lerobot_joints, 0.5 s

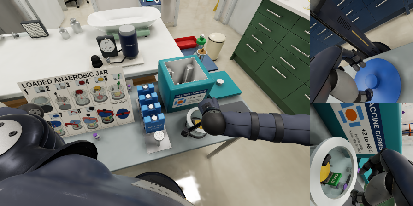R joints 83 25 -113 119 22 -84 60, 491 -71 131, 36 -46 -81, 79 62 0, 22, tips 15 21 124, 15 73 126, 7 43 73, -10 40 64, -21 39 58. L joints 78 122 -125 123 102 -72 -135, 70 426 72, 0 0 -100, 57 82 0, 47, tips 15 -16 124, 24 -78 125, 6 -78 125, -10 -41 66, -22 -39 60. Torso joints 731. Base. Camera 115 30 652, 52 24 -82, 42 -91 0
{"right_j1.pos": 82.7, "right_j2.pos": 24.7, "right_j3.pos": -112.9, "right_j4.pos": 119.2, "right_j5.pos": 21.7, "right_j6.pos": -84.3, "right_j7.pos": 59.9, "right_grip.pos": 23, "right_thumb_x.pos": 15.2, "right_thumb_y.pos": 20.8, "right_thumb_z.pos": 124.3, "right_index_x.pos": 14.5, "right_index_y.pos": 72.5, "right_index_z.pos": 125.7, "right_middle_x.pos": 6.5, "right_middle_y.pos": 42.9, "right_middle_z.pos": 72.6, "right_ring_x.pos": -9.8, "right_ring_y.pos": 39.6, "right_ring_z.pos": 64.0, "right_little_x.pos": -21.3, "right_little_y.pos": 39.2, "right_little_z.pos": 58.4, "left_j1.pos": 77.7, "left_j2.pos": 122.1, "left_j3.pos": -124.7, "left_j4.pos": 123.0, "left_j5.pos": 101.7, "left_j6.pos": -71.7, "left_j7.pos": -134.7, "left_grip.pos": 49, "left_thumb_x.pos": 15.1, "left_thumb_y.pos": -16.2, "left_thumb_z.pos": 124.0, "left_index_x.pos": 23.8, "left_index_y.pos": -77.6, "left_index_z.pos": 124.9, "left_middle_x.pos": 5.9, "left_middle_y.pos": -77.8, "left_middle_z.pos": 124.9, "left_ring_x.pos": -9.8, "left_ring_y.pos": -40.7, "left_ring_z.pos": 66.2, "left_little_x.pos": -21.6, "left_little_y.pos": -39.1, "left_little_z.pos": 60.0, "t1.pos": 731.4, "forward.pos": 0.0, "left.pos": 0.0, "turn_left.pos": 0.0}

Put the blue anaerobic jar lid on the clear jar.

{"right_j1.pos": 82.7, "right_j2.pos": 24.7, "right_j3.pos": -112.9, "right_j4.pos": 119.2, "right_j5.pos": 21.7, "right_j6.pos": -84.3, "right_j7.pos": 59.9, "right_grip.pos": 23, "right_thumb_x.pos": 15.0, "right_thumb_y.pos": 20.5, "right_thumb_z.pos": 124.3, "right_index_x.pos": 14.5, "right_index_y.pos": 71.4, "right_index_z.pos": 125.7, "right_middle_x.pos": 6.5, "right_middle_y.pos": 43.1, "right_middle_z.pos": 74.5, "right_ring_x.pos": -9.8, "right_ring_y.pos": 39.6, "right_ring_z.pos": 66.0, "right_little_x.pos": -21.4, "right_little_y.pos": 39.3, "right_little_z.pos": 59.9, "left_j1.pos": 79.0, "left_j2.pos": 117.1, "left_j3.pos": -131.1, "left_j4.pos": 119.6, "left_j5.pos": 101.5, "left_j6.pos": -66.2, "left_j7.pos": -135.0, "left_grip.pos": 48, "left_thumb_x.pos": 15.2, "left_thumb_y.pos": -16.0, "left_thumb_z.pos": 124.0, "left_index_x.pos": 23.8, "left_index_y.pos": -77.7, "left_index_z.pos": 124.9, "left_middle_x.pos": 5.8, "left_middle_y.pos": -77.9, "left_middle_z.pos": 124.9, "left_ring_x.pos": -9.9, "left_ring_y.pos": -40.8, "left_ring_z.pos": 66.1, "left_little_x.pos": -21.1, "left_little_y.pos": -38.4, "left_little_z.pos": 59.3, "t1.pos": 731.4, "forward.pos": 0.0, "left.pos": 0.0, "turn_left.pos": 0.0}
